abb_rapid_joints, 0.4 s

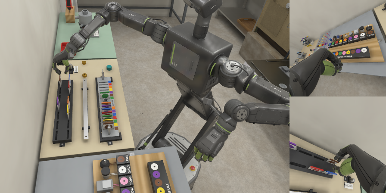R joints 109 74 -121 96 -122 63 -108, 502 -498 117, -2 0 -100, 76 -64 -1, 18, tips 15 31 124, 24 63 125, 7 63 125, -10 40 66, -22 39 59. L joints 72 96 -63 132 -106 66 -139, 382 362 206, 1 0 -100, -100 0 -1, 0, tips 15 -42 124, 24 -50 125, 6 -50 125, -10 -42 60, -22 -40 55. Torso joints 446. Base. Camera 920 558 947, -53 -51 -67, -75 66 9
T_ROB_R: MoveAbsJ [109.3,74.3,-121.1,96.0,-121.6,62.6,-107.5], vmax, fine, tool0;
T_ROB_R: g_MoveTo 17.6;
T_ROB_R: Set_thumb [15.1,30.5,124.3];
T_ROB_R: Set_index [23.6,62.9,125.0];
T_ROB_R: Set_middle [6.7,63.5,124.9];
T_ROB_R: Set_ring [-9.8,39.8,65.9];
T_ROB_R: Set_little [-21.6,39.1,59.4];
T_ROB_L: MoveAbsJ [72.1,95.6,-62.5,131.5,-105.6,66.3,-139.5], vmax, fine, tool0;
T_ROB_L: g_MoveTo 0.0;
T_ROB_L: Set_thumb [14.9,-41.9,124.1];
T_ROB_L: Set_index [24.2,-50.0,125.3];
T_ROB_L: Set_middle [5.8,-49.9,125.0];
T_ROB_L: Set_ring [-9.8,-41.5,60.4];
T_ROB_L: Set_little [-21.6,-40.3,54.7];
Set_torso [446.1];
Set_base [0.0,0.0,0.0];

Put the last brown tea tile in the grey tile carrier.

T_ROB_R: MoveAbsJ [102.9,74.4,-122.1,88.3,-119.3,46.7,-119.5], vmax, fine, tool0;
T_ROB_R: g_MoveTo 17.8;
T_ROB_R: Set_thumb [15.2,30.4,124.3];
T_ROB_R: Set_index [23.6,63.0,124.9];
T_ROB_R: Set_middle [6.7,63.5,124.8];
T_ROB_R: Set_ring [-9.8,39.7,65.9];
T_ROB_R: Set_little [-21.1,39.3,58.9];
T_ROB_L: Set_thumb [14.9,-43.7,122.8];
T_ROB_L: Set_index [23.2,-49.0,125.2];
T_ROB_L: Set_middle [5.6,-48.8,124.5];
T_ROB_L: Set_ring [-9.8,-41.6,60.4];
T_ROB_L: Set_little [-21.3,-40.3,54.8];
Set_base [-0.1,0.1,0.0];
